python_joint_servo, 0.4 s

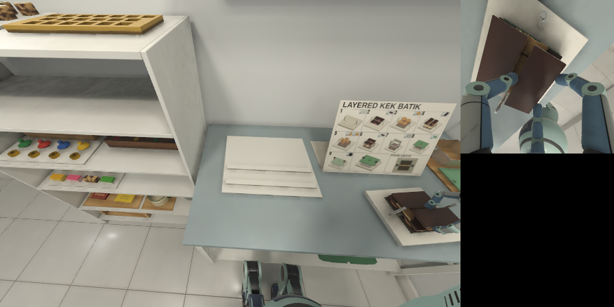R joints 59 22 95 12 58 107, 256 -428 906, 1 1 -100, -99 -14 -1, 69, tips 0 -44 147, 35 22 146, -35 22 146. Torso joints 154. Base. Camera 59 216 1400, 64 5 -76, 8 -100 0
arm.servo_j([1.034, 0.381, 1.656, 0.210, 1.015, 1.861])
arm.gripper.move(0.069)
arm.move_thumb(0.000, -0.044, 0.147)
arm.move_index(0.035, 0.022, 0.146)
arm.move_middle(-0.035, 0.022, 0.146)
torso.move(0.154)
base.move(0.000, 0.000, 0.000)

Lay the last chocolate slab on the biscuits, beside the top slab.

arm.servo_j([1.035, 0.409, 1.668, 0.216, 0.975, 1.849])
arm.gripper.move(0.054)
arm.move_thumb(0.000, -0.037, 0.146)
arm.move_index(0.033, 0.017, 0.145)
arm.move_middle(-0.033, 0.017, 0.146)
